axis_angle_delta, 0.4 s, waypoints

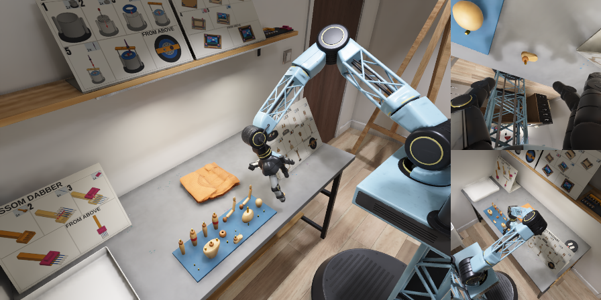R 467 218 92, -35 -32 -88, 55 -83 8, 118, tips 0 -74 176, 30 121 160, 0 67 178, -30 125 157. Base. Camera -63 919 880, 66 -49 -57, -63 -78 -6

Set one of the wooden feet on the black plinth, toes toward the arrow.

position: 0.1 0.1 0.6; rotation: 0.46 -0.52 0.72 18.2; gripper: 8.9; thumb: 0.0 1.3 0.0; index: 0.0 0.4 -0.4; middle: 0.0 -1.9 0.0; ring: 0.0 -0.1 0.1
base: 0.0 0.0 0.0
